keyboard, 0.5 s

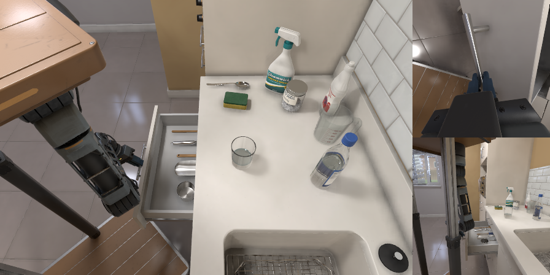R -343 1011 603, 62 78 -2, 78 -63 -2, 12. Camera 1051, -2 80 60, 100 3 0

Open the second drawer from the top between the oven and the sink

> a49 w1 x11
